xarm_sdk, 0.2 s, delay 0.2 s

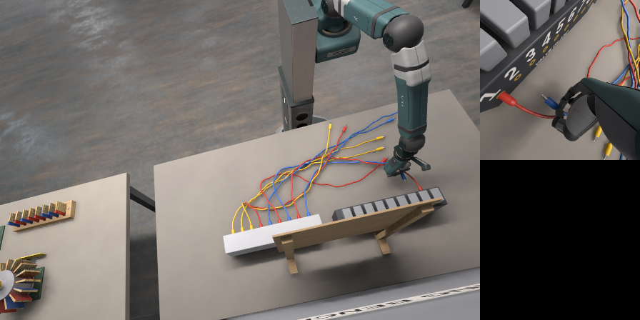R 203 -553 867, 61 -6 -79, -79 0 -61, 0, tips 18 42 106, 19 57 107, 7 45 63. Base. Camera -331 -909 2004, -9 45 -89, 97 -16 -18
arm.set_servo_cartesian([203.3, -552.9, 866.6, -142.4, -2.4, -92.2])
arm.set_gripper_position(0)
arm.move_thumb(17.5, 42.2, 106.0)
arm.move_index(19.3, 57.3, 106.5)
arm.move_middle(6.6, 45.0, 62.7)
base.move(0.0, 0.0, 0.0)

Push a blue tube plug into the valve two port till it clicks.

arm.set_servo_cartesian([203.4, -568.7, 865.1, -142.3, -3.0, -92.7])
arm.move_thumb(20.5, 57.6, 95.1)
arm.move_index(21.5, 42.8, 97.9)
arm.move_middle(6.6, 45.1, 62.6)
